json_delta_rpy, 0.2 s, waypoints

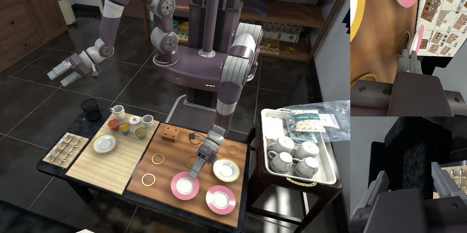R 447 -498 317, 73 -59 -34, -54 -21 -81, 85. L 539 107 55, 87 -27 -42, 40 -13 91, 3. Base. Camera 937 179 822, -64 -23 -73, -33 94 -1

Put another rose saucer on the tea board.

{"right": {"position": {"x": -0.1, "y": -0.1, "z": 0.0}}, "left": {"position": {"x": 0.5, "y": 1.2, "z": -6.4}, "rotation": {"roll": 0.0, "pitch": -0.1, "yaw": 0.0}, "grip": 0.00}, "base": {"forward": 0.0, "left": 0.2, "turn_left": 0.0}}
